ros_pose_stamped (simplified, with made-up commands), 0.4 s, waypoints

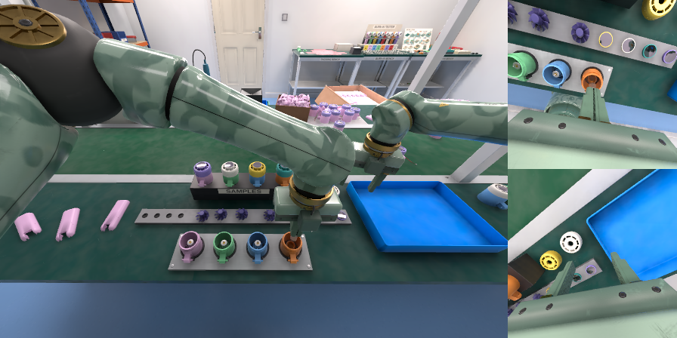R 568 -298 94, -1 0 -100, -34 -94 0, 66. L 421 -94 100, 0 0 -100, -1 -100 0, 1. Base. Head 0 42. Camera 232 0 454, 74 0 -67, 0 -100 0
right_pose: {position: {x: 0.5679, y: -0.2982, z: 0.0939}, orientation: {x: -0.985, y: 0.173, z: 0.004, w: 0.001}}
right_gripper: {position: 0.0664}
left_pose: {position: {x: 0.4211, y: -0.0941, z: 0.1002}, orientation: {x: 1.000, y: -0.003, z: -0.002, w: 0.001}}
left_gripper: {position: 0.0009}
base: {forward: 0.0000, left: 0.0000, turn_left: 0.000}
head: {pan: 0.001, tilt: 0.734}

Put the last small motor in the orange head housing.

right_pose: {position: {x: 0.5677, y: -0.2979, z: 0.0941}, orientation: {x: -0.985, y: 0.173, z: 0.004, w: 0.001}}
left_pose: {position: {x: 0.4214, y: -0.0942, z: 0.0798}, orientation: {x: 1.000, y: -0.003, z: -0.002, w: 0.001}}
left_gripper: {position: 0.0000}
base: {forward: -0.0002, left: 0.0000, turn_left: 0.000}
head: {pan: 0.003, tilt: 0.733}
